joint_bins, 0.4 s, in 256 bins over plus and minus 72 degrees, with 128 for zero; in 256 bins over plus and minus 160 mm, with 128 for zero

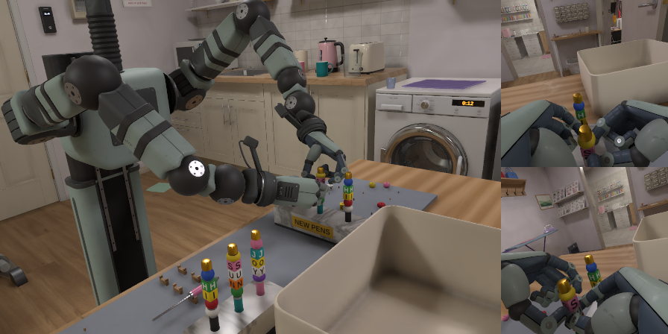R joints 111 -1 16 77 -41 14 28, 606 101 111, -10 92 -37, 99 11 1, 1, tips 13 31 104, 13 50 105, 6 38 52, -8 36 47. L joints 134 15 12 101 -11 8 18, 610 103 120, 11 -63 -77, -98 -19 1, 15, tips 14 -20 91, 14 -59 92, 5 -37 62, -8 -33 55. Torso joints 643. Base. Camera 1003 -509 410, -65 69 -32, 74 67 -8

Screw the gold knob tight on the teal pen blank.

128 128 128 128 128 128 128 0 128 128 128 128 128 128 128 128 128 128 128 128 127 131 126 122 119 114 118 53 128 128 128 128 127 128 128 128 128 128 128 128 128 128 128 128
